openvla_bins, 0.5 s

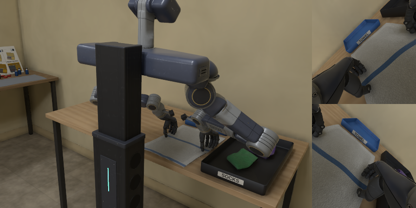R 250 217 1406, -2 94 33, 58 -26 77, 39, tips 15 20 124, 21 74 126, 4 74 125, -12 75 122, -28 77 109. L 77 165 1546, -1 94 33, -72 22 -66, 40, tips 15 -19 124, 21 -74 125, 4 -75 125, -13 -75 122, -28 -77 109. Base. Camera 661, 3 -95 -32

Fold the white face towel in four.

128 129 129 128 128 128 54 128 132 128 128 124 128 128 125 128 128 123 128 128 124 128 128 130 129 128 128 128 57 129 124 128 128 132 128 128 132 128 128 133 128 128 132 128 128 128 128
